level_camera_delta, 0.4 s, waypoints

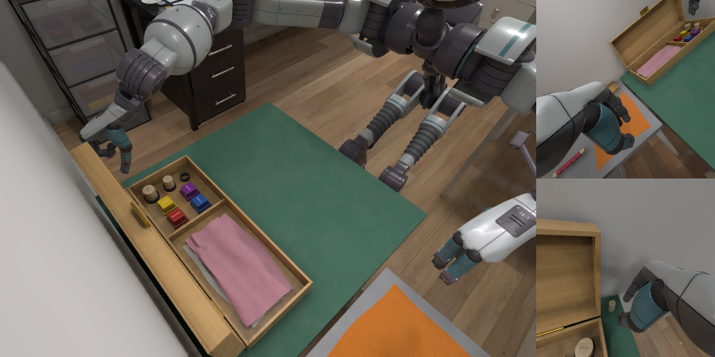R -377 599 506, 4 95 -32, -100 1 -8, 13, tips 21 34 154, 23 81 155, 9 54 92. L 353 521 232, 1 100 0, 86 -1 51, 26, tips 21 -35 153, 30 -81 155, 6 -82 155. Base. Camera 675, 2 78 62, 100 -2 0

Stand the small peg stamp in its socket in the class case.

R488504490496503501501t500500500i500500500m499500499 L500499500500500500500t500500500i500499500 B500500500
